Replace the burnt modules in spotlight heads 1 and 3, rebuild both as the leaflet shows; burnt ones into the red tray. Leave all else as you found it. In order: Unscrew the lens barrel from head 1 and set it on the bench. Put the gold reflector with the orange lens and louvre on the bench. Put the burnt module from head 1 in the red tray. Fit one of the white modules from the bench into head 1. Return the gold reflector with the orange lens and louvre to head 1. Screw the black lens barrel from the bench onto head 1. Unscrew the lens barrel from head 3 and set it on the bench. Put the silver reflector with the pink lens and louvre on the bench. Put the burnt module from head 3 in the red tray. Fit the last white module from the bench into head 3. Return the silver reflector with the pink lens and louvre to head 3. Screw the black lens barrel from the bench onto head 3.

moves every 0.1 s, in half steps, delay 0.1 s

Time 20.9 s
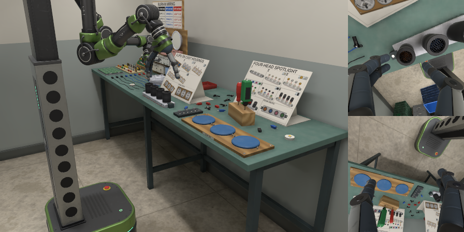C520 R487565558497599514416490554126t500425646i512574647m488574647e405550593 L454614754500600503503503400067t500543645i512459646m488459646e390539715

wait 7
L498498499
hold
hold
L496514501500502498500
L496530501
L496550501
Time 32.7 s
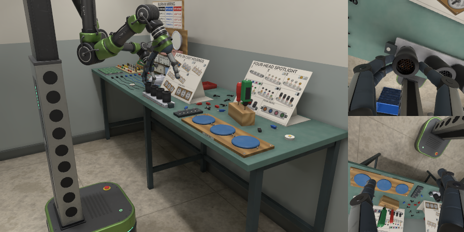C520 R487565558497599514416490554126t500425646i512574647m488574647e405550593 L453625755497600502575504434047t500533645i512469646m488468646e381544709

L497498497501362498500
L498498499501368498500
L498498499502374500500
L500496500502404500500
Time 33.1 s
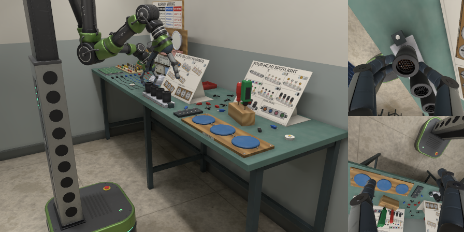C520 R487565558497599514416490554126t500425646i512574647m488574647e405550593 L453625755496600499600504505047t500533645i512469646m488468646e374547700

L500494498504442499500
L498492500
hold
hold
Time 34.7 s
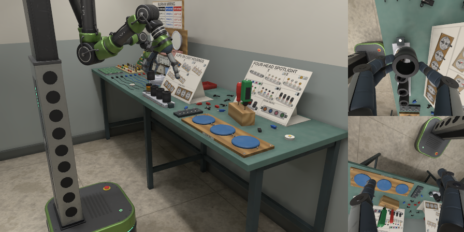C520 R487565558497599514416490554126t500425646i512574647m488574647e405550593 L457607765496600499594504534047t500533645i512469646m488468647e378546704

L514592550501530498500
L503588520
L497572505501510498500
L498556499
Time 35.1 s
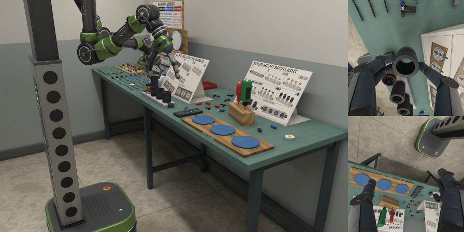C520 R487565559497599514416490554126t500425646i512574647m488574647e405550593 L461619776496600499598504518047t500533645i512469646m488468647e387540715

L498548499
L500544498
L498540499500500500500
L498526499
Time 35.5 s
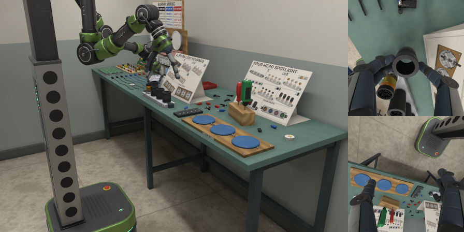C520 R486565558497599514416490554126t500425646i512574647m488574647e405550593 L461628776497600500599503515047t500533645i512469646m488468647e390538718

L498512499
hold
hold
hold
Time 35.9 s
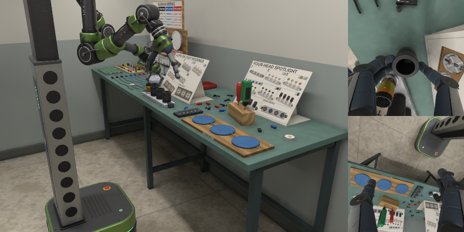C520 R487565558497599514416490554126t500425646i512574647m488574647e405550593 L461633777496600500599504515047t500533645i512469646m488468646e391536720

hold
L498500499t500493499i500505499m500507499
Lt500499500i500501500m500501500
Lt500501500i500499500m500498500
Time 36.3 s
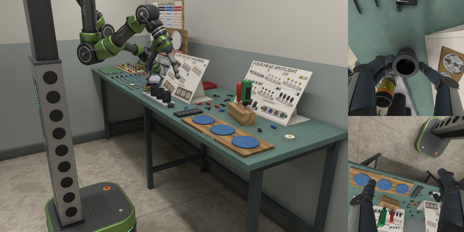C520 R487565558497599514416490554126t500425646i512574647m488574647e405550593 L461633776496600500599503515048t500533645i512469646m488468647e391536720

Lt500502500i500497500m500497500
Lt500503500i500496500m500496500
Lt500503500i500496500m500496500
Lt500503500
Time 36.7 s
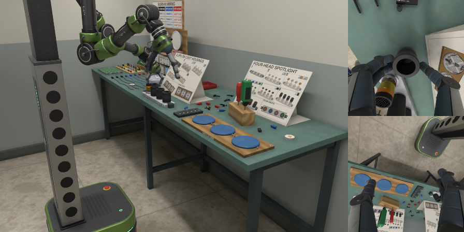C520 R487565558497599514416490554126t500425646i512574647m488574647e405550593 L461633776496600500599504515054t500537645i512466646m488465647e391536720

Li500497500m500498500
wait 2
L500486500
L500464500
L499436496
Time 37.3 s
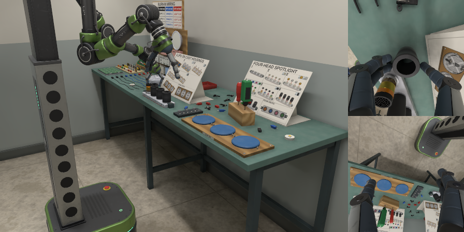C520 R487565558497599514416490554126t500425646i512574647m488574647e405550593 L461633776496600500599504515059t500539645i512462646m488462647e391536720

L495414489
L486408466
L473418432501498498500
L462444402501496496500
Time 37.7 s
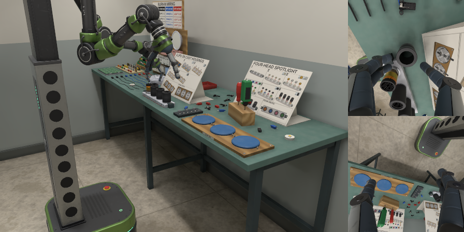C520 R487565558497599514416490554126t500425646i512574647m488574647e405550593 L461621775497600500599503515059t500539645i512462646m488462647e386540714

L455478383501496494500
L459512397499496496500
L470546429
L485564464
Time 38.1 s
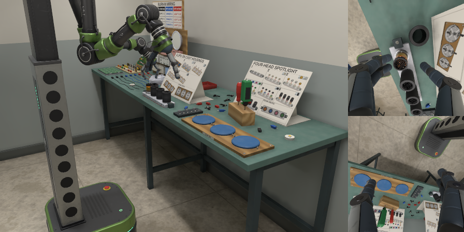C520 R486565558497599514416490554126t500425646i512574647m488574647e405550593 L455616759499600501598500517059t500539645i512462646m488462647e373547700

L495572487
L497566497
L498558499
L498542499
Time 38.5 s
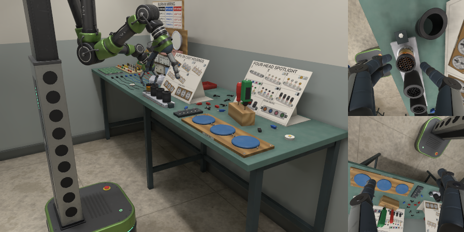C520 R487565558497599514416490554126t500425646i512574647m488574647e405550593 L453626755499600500598501518059t500539645i512462646m488462647e372548698

hold
L498510499
hold
hold
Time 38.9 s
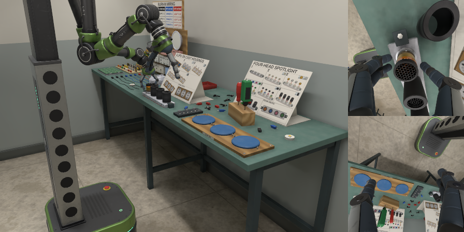C520 R487565558497599514416490554126t500425646i512574647m488574647e405550593 L453631755499600500598501518059t500539645i512462646m488462647e373547699

hold
Lt500496500i500504500m500504500
Lt500488500i500512500m500512500
Lm500512500
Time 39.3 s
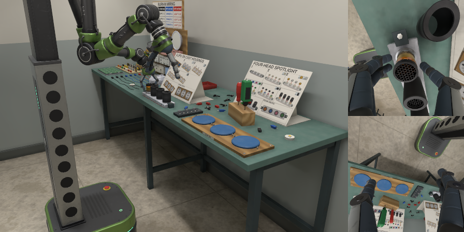C520 R487565558497599514416490554126t500425646i512574647m488574647e405550593 L453632755499600500598501518056t500537645i512464646m488464647e373547699

Li500507500m500507500
hold
Lt500494499i500505499m500505499
L498496500t500492498i500506499m500507499
L496478501t500492498
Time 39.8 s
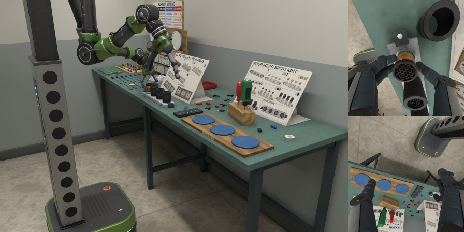C520 R487565558497599514416490554126t500425646i512574647m488574647e405550593 L453632755499600500598501518037t500528645i512473646m488473647e373547699

L494460508500496500500t500491498i500507499m500507499
L480456529500490500500m500507498
L466466556500482500500t500492498
L455488577500474500500
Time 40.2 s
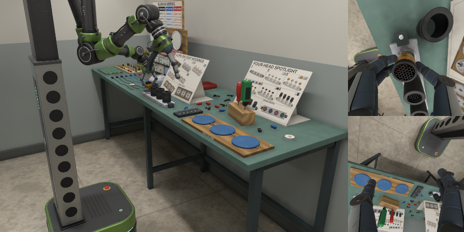C520 R487565558497599514416490554126t500425646i512574647m488574647e405550593 L453627756499600500598501519035t500526645i512474647m488474647e372548699

L449508588500470502500
L448524591500470502500
L449534588500470502500
L462546565500474502500
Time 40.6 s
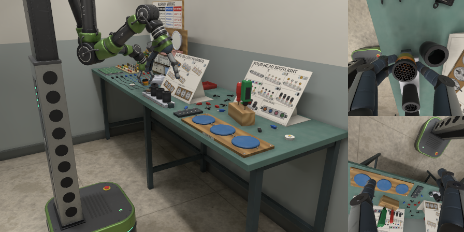C520 R487565558497599514416490554126t500425646i512574647m488574647e405550593 L445627769499600500594501534035t500526645i512474647m488474647e372547702

L475556539500480502500
L487554515
L495546503502494500500
L498536500
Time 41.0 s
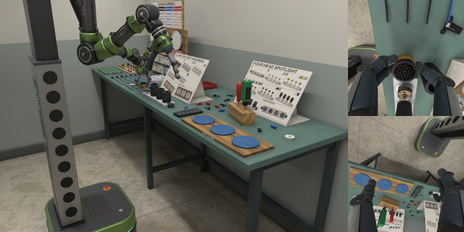C520 R487565558497599514416490554126t500425646i512574647m488574647e405550593 L440636777498600499589502545035t500526645i512474647m488474647e375545709

L498530499
L498526500
L498524499
L498516499
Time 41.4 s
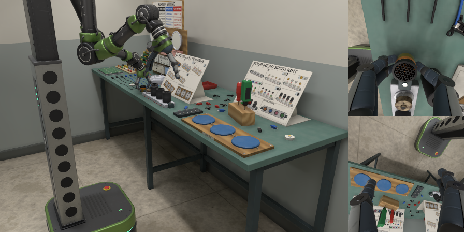C520 R487565558497599514416490554126t500425646i512574647m488574647e405550593 L440641778498600500589502546035t500526645i512474647m488474647e377544711

L500508498
hold
hold
hold
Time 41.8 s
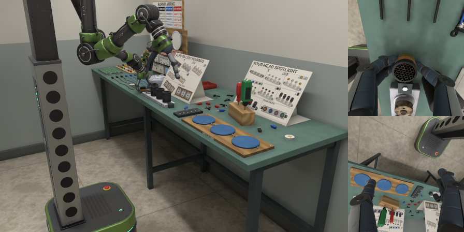C520 R487565558497599514416490554126t500425646i512574647m488574647e405550593 L440643778498600500589502546035t500526645i512474647m488474647e378543712

hold
Lt500496499i500504499m500504499
Lt500501500i500501500m500501500
Lt500502500i500499500m500499500
Lt500503500i500497500m500497500
Lt500504500i500496500m500496500
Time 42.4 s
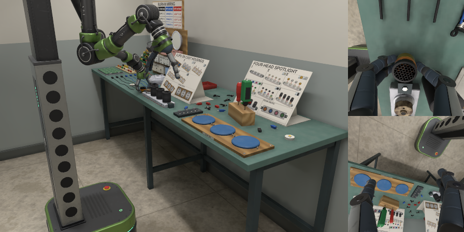C520 R487565558497599514416490554126t500425646i512574647m488574647e405550593 L440643778498600500589502546038t500528645i512472647m488473647e378543712

Lt500507500i500492500m500493500
Lt500508501i500494500
Lt500508501
Lt500506501
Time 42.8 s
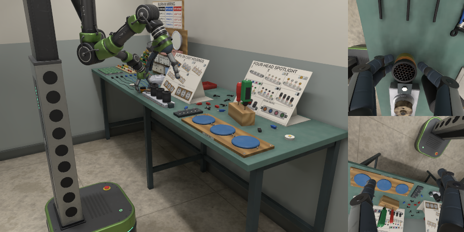C520 R487565558497599514416490554126t500425646i512574647m488574647e405550593 L440643778498600500589501546051t500534645i512466647m488466647e378543712

Lt500505500
L498488500
L500468500
L500442500t500499500
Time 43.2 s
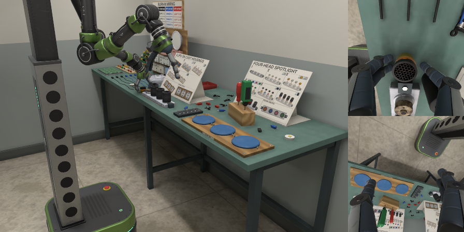C520 R487565558497599514416490554126t500425646i512574647m488574647e405550593 L440643778498600500589502546057t500539645i512465647m488466647e378544712

L498422499t500497500
L503412487
L513406470
L529416443500502500500t500499500
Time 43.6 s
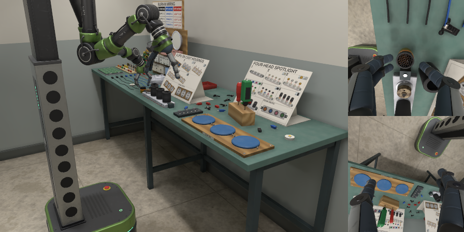C520 R487565558497599514416490554126t500425646i512574647m488574647e405550593 L441631777499600500589501546055t500537645i512465647m488466647e374546707

L545440415500504500500t500499500
L556474398500506498500
L558508393
L548536410500504498500
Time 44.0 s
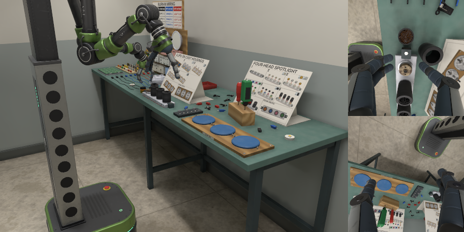C520 R487565558497599514416490554126t500425646i512574647m488574647e405550593 L447622766499600500590501545054t500537645i512465647m488466647e371548699

L529556442
L511564470
L504560491
L500544498
